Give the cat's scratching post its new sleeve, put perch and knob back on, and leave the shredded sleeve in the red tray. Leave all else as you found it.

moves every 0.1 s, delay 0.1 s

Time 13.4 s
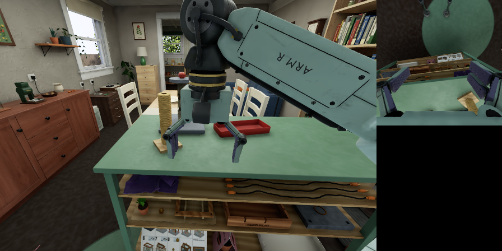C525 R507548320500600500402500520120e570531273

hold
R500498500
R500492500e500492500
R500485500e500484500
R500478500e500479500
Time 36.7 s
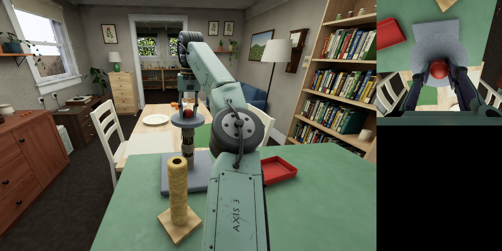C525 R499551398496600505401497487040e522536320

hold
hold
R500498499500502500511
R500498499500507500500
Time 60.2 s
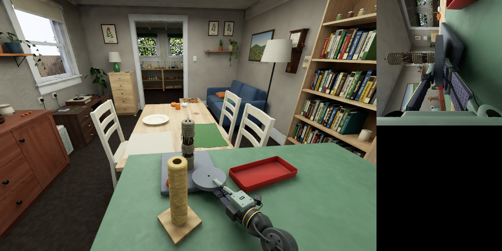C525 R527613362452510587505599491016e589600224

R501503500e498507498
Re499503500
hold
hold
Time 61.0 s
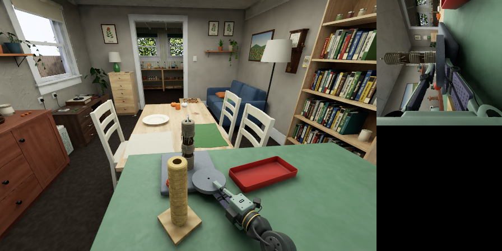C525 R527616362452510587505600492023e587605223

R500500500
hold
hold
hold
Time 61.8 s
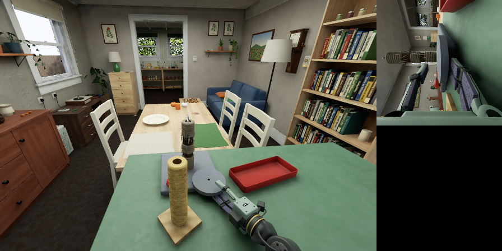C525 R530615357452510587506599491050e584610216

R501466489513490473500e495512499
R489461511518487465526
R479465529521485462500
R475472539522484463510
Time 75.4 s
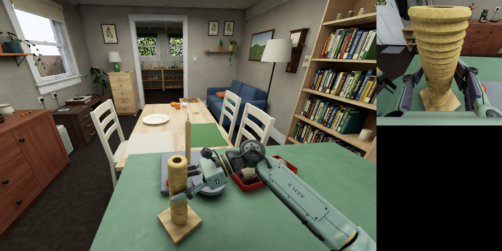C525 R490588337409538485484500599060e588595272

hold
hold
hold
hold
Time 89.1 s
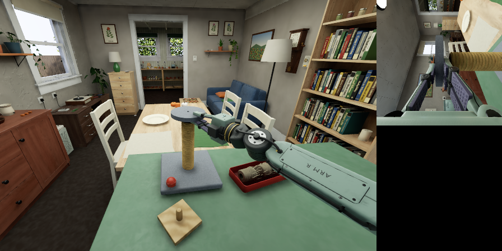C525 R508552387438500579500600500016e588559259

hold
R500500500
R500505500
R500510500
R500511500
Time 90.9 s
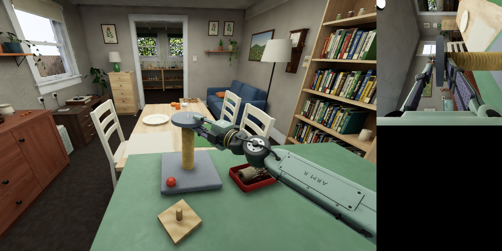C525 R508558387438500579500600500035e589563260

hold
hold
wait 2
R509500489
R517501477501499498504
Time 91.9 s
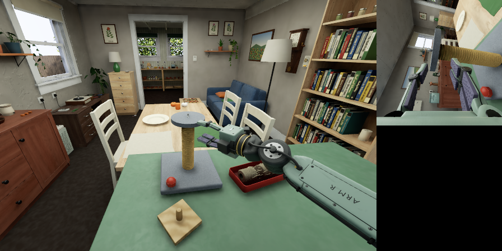C525 R513562375433512574524597506052e591564248

R485521485508486462500
R485522486508486462505
R484521487508484462500
R484521488508481464503e493485518
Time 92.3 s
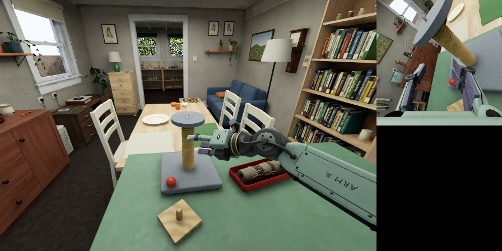C525 R506571368434542563569567527060e587553248

R484522491507479466500e498501528
R485522494506477467500e498505536
R483522497505474468500e494504544
R483521499504472470504e491505547
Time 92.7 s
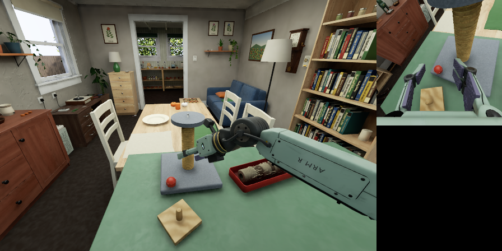C525 R500580364444567548579524557063e585550259

R483521500503471471500e487505550
R484521501501470472500e483505553
R484521503500469474500e477498550
R484522504499468474500e472499551
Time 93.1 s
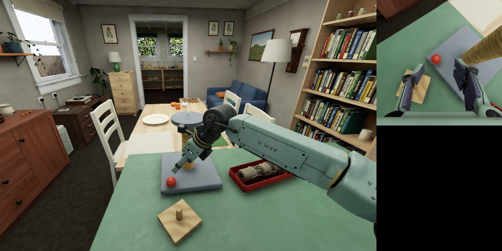C525 R492590365462588527544492589067e578552285

R484521505498467475500e468503552
R484520506497468476500e465499547
R485519507497468476500
R485518507496468478500
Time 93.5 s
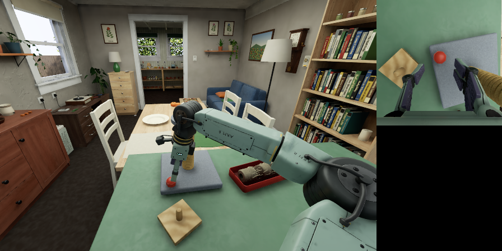C525 R486598367484598512499488599067e567553301

R489514506496475483500
R492510505498482487500
R496505503499490493500
hold
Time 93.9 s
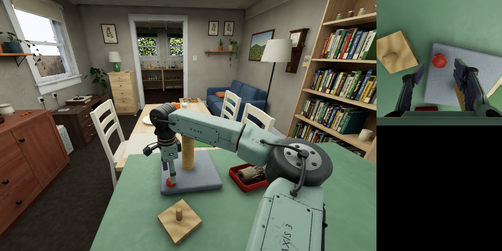C525 R481603370504600505464497593067e553550313

hold
hold
hold
R500512499500500500496
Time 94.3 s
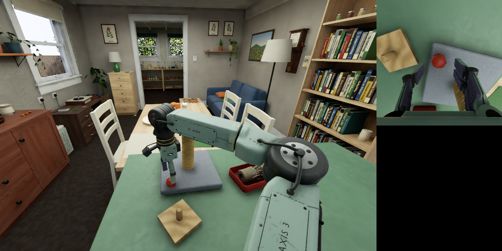C525 R481604370505600505463497593067e551550314

R500524499500500500488
R500525499
R500518500500500500488
R500512500
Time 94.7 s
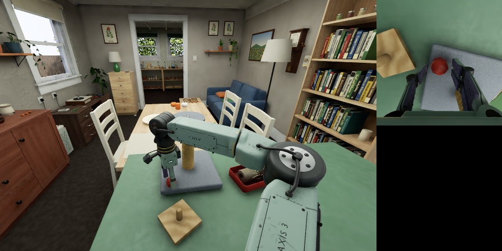C525 R481612370505600505463497593053e552553315

R500507501
R500503501
R500501500
R500500500500500500480
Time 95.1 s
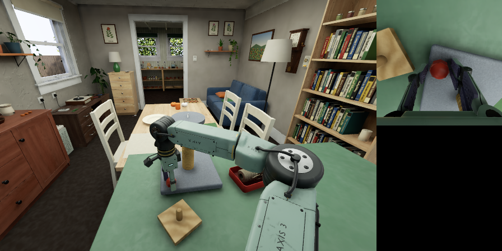C525 R481615370505600505463498593052e553555315

hold
hold
hold
hold
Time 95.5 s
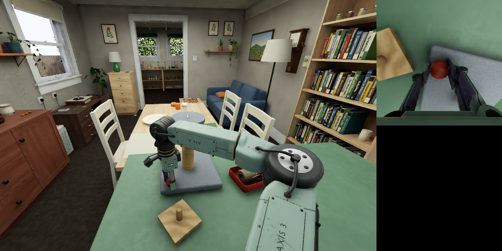C525 R481615370505600505463498593040e553555315

hold
hold
hold
R500486500501499500500
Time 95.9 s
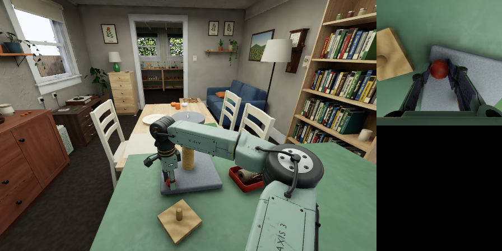C525 R481615370505600505463498593040e553555315

R500470500501496500500
R498453499504486500500
R496443499506474500500
R496438499508467499500
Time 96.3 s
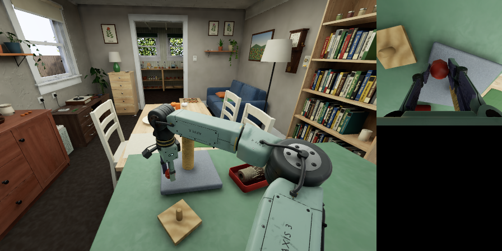C525 R481600370504599510450494586040e553550313

R496437500508465499500
R497439501508465499500
R500440502508465499500
R507440504508466499500
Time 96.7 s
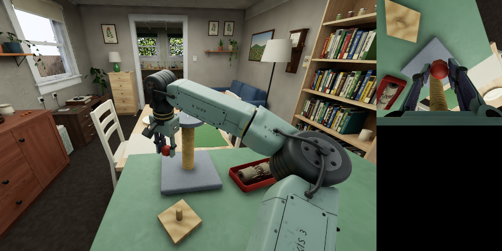C525 R480573370496597522414486548040e553543309

R515442507508468499500
R527450512507473499500
R538460519506479498500
R541470529503484497500
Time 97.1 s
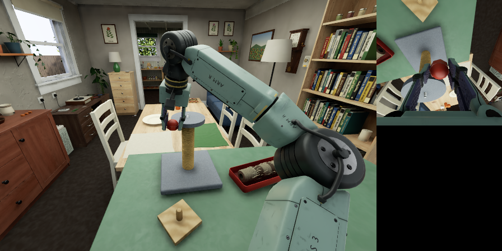C525 R490548375486595529401485502040e554540306

R537480538500488496500
R520494544497492495500
R506503545495495495500
R498507534496498495500
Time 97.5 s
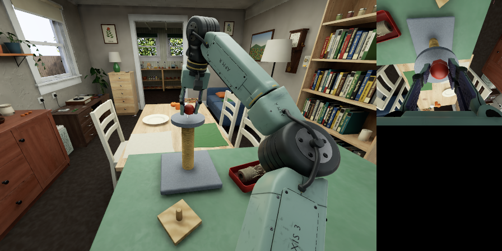C525 R500543390486596524401489489040e547538310

R497508520498499497500
R499507510499500498500
R500507505
hold
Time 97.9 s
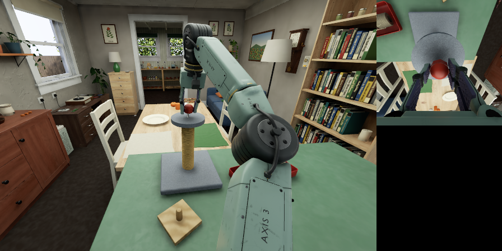C525 R500546397490597520401492487040e535538317

hold
hold
R499502500
R499504500
R500505500
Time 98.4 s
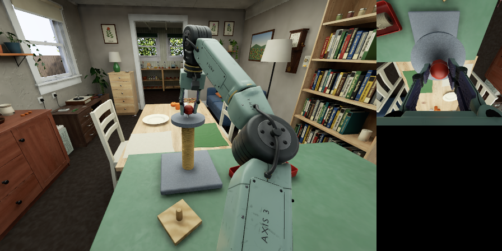C525 R499547398490597520401492488040e535538317

R500505500
hold
hold
R500500500
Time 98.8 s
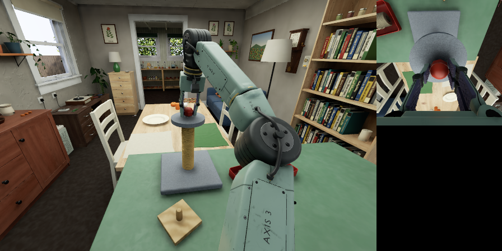C525 R499549398490597520401492488040e537539317

hold
R500500500499500500500
R499501501496500498500
R499503502492500496500
R499504502490500495500e465492506
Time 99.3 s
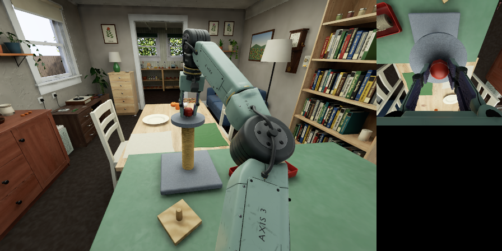C525 R499549398492598516401493488040e534539318

R499504501491503495500e465487502
R499503501494523499500e479490498
R500501500497544503500
R500501500498554504500
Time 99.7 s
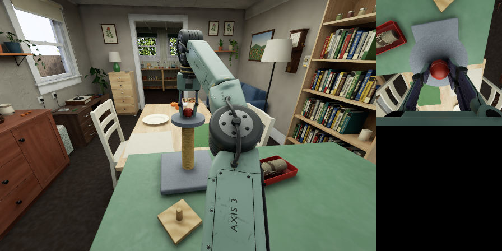C525 R499550398498600506402497521040e521534319

R500501500498555505500
R500501500499555505500
R500501500500555505500
R500501500500556505500
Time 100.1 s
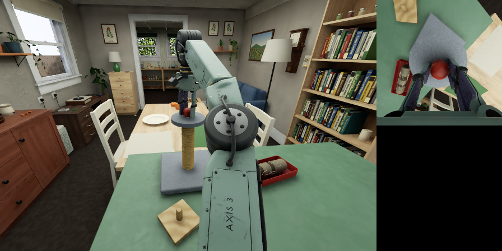C525 R499550398499600505440495580040e519533319

R500500500500556505500
R501500500500555504500e506502500
R501500500499555504500
R501500500499555504500
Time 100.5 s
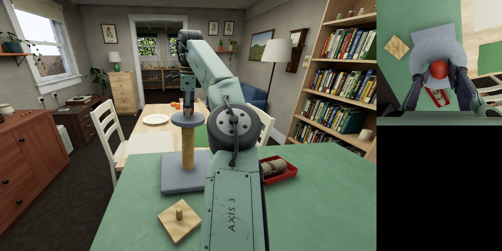C525 R499550398497600506517495598040e520533319

R500500500498556504500
R501500500498555504500
R501500500498557504500
R501500500498555504500e500502502
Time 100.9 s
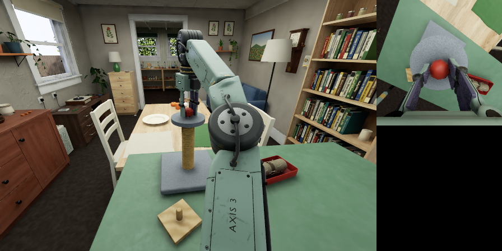C525 R499550398498600507584498554040e521533318

R501500500498555504500
R501500500498556505500
R501500500498557506500
R501500500499556505500e503502501
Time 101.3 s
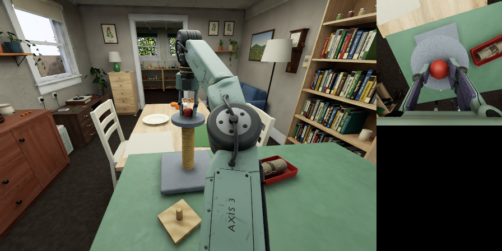C525 R499550398499600506597503476040e521533319

R501500500499556505500
R501500500499556505500
R501500500499556505500
R501500500500556504500
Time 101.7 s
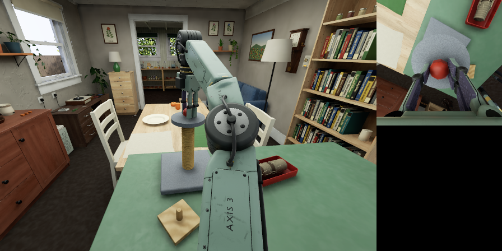C525 R499550398498600505549505413040e520533319

R501500500500557504500e507501499
R501500500499556504500
R501500500499555504500
R501500499499556503500
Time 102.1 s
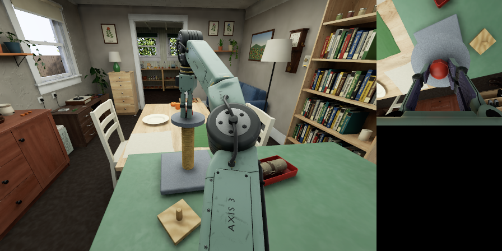C525 R499550398497600506468504406040e520533319

R501500499498551503500e502501501
R501500499498533502500
R501500499499513501500
hold
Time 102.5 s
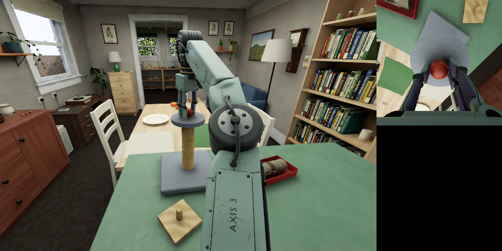C525 R499550398498600506420502439039e521533319

hold
R501499499500498501512
R501499499500493500500
R501499499500475499500
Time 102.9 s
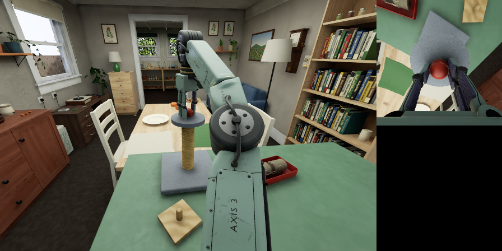C525 R499550398497600506421502439042e522533319

R499500500501456498500
R499501501501447497500
R500500500502444497500
R500500500502445497500
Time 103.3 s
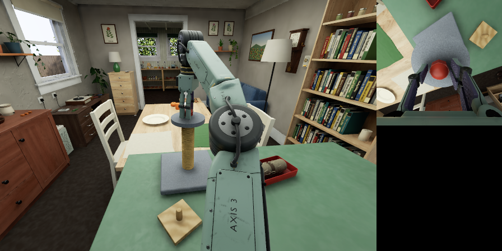C525 R499550398497600506474505404052e521534319

R500500500502445496500
R499500500502446496500
R499500500501445497500
R501500500501445497500
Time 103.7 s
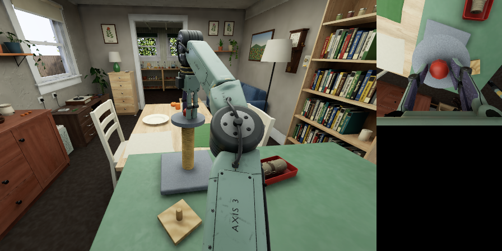C525 R499550398497600506552507415052e522535320

R500500500502445497500
R500500500502444497500e501498498
R500500500502445497500
R500500500502445496500
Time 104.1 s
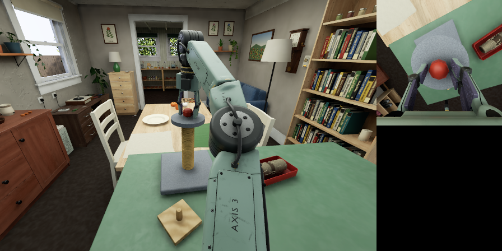C525 R499550398497600506598504479052e521535320

R500500500502444496500
R500500500502445497500
R500500500501445497500e498498499
R500500500501446497500
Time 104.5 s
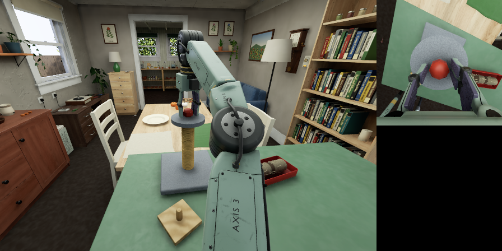C525 R499550398497600506582499558052e522535320

R499499500502445497500
R500500500502446497500
R500500500502446497500
R500500500502446497500e498498499
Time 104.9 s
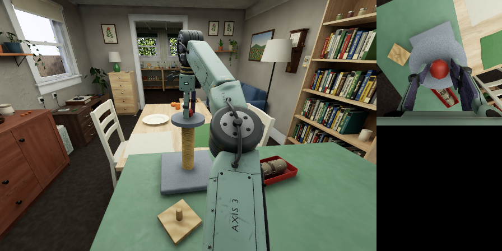C525 R499550398497600506505494600052e521535320

R500500500502444496500
R500499500502446496500
R500500500501445497500
R500500500501446497500
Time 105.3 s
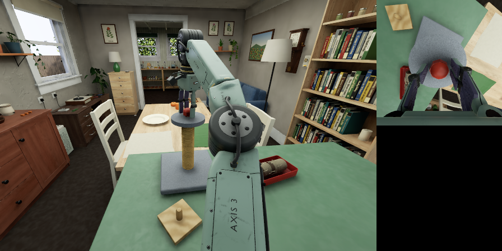C525 R499549398497600506431494572052e521535320

R500500500502444497500e501498499
R500500500502445497500
R500500500502449497481
R500500500501465498500
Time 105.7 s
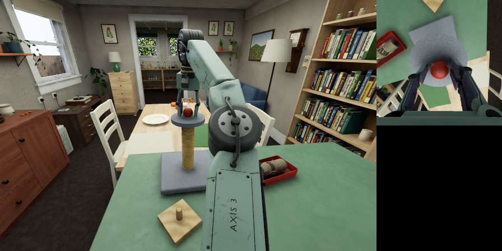C525 R499549398496600506400496509052e521534320

R500500500500489499500
R500500500500519501500
R500500500499543502500
R500500500498554503500
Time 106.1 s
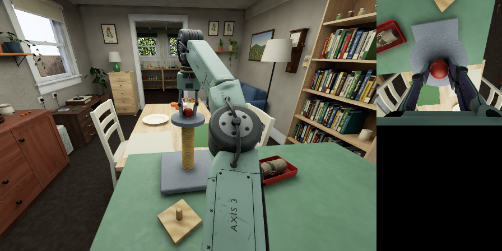C525 R499549398497600506400497509040e521535320

R500500500498556504492
R500500500499557505500
R500500500499556505500
R500500500500557505500
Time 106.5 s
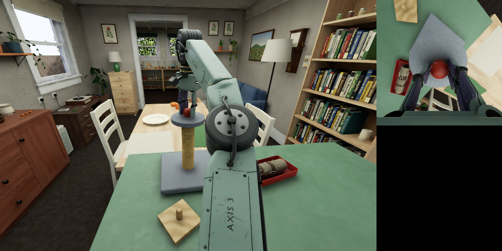C525 R499549398498600505439495579040e519534319

R500500500500555504500
R500500500499555504500
R500500500499556504500
R500500500499556504500
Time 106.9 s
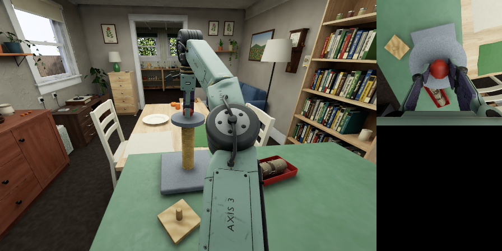C525 R499549398497600506516495599040e520533319

R500500500498557504500
R500500500498555504500e499502502
R500500500498555504500
R500500500498557505500
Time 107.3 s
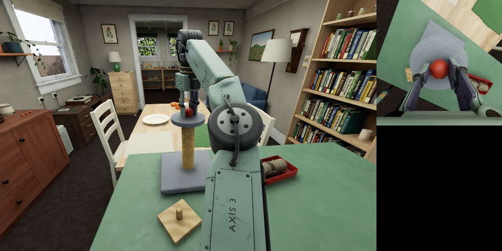C525 R499550398498600506584498554040e521533318

R500499501498556505500
R500499501498556505500e499502501
R500499501499557505500
R500499501499557505500
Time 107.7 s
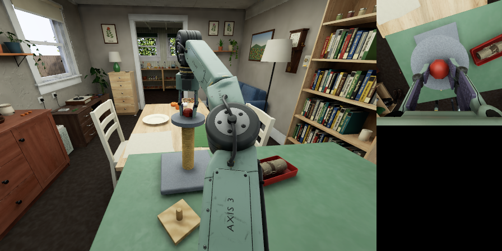C525 R499550398499600505597502474040e520533319

R500499501500556505500
R500499500500556505500e506502500
R501499500500556505500
R501499500500556505500
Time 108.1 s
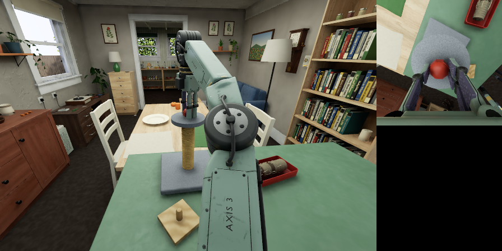C525 R499550398499600505547505412040e519533319

R501499500500556504500
R501499500500556504500
R501499500499556504500e503501500
R501499500499557503500
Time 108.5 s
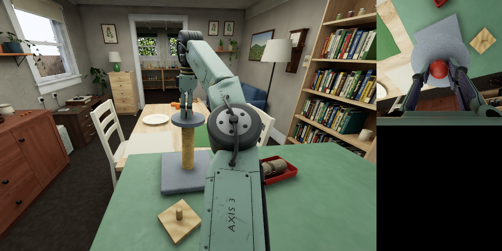C525 R499550398497600506467504406040e521533319

R501499500498553503500
R500499499499534502500
hold
hold
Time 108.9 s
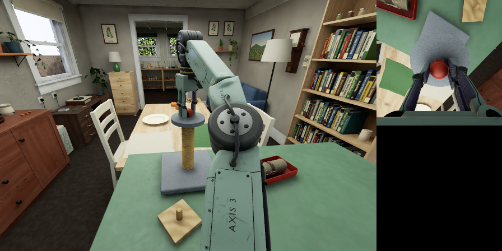C525 R499550398498600506419502442039e521533318

hold
hold
R500499499500499501512
R500499499500493500500
R501499500500475499500
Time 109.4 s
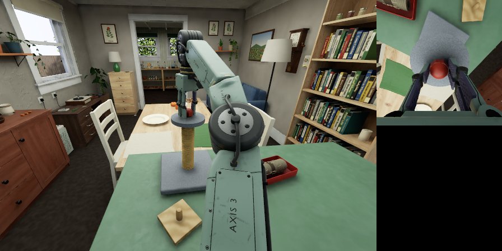C525 R499550398497600506420502441044e521533318

R500500501501456498500
R500501500501447497500
R500501500502444496500
R499500500502444497500
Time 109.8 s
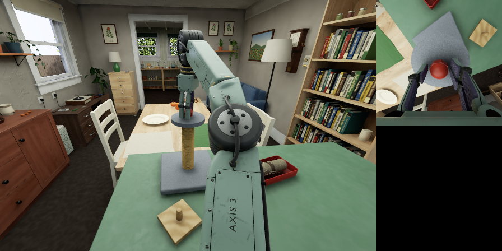C525 R499550398497600506471505404052e521534319

R500500500502445497500
R500500500502444496500
R500500500502444496500
R500500500501444497500
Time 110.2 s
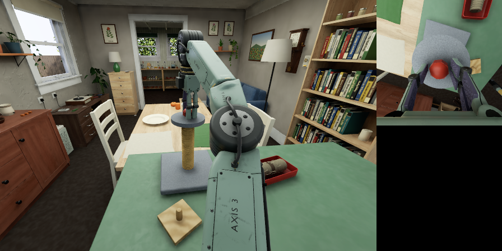C525 R499550398497600506550507414052e521534319

R500500500501445497500
R500500500502446497500
R500500500502445497500
R500500500502444497500e500498498
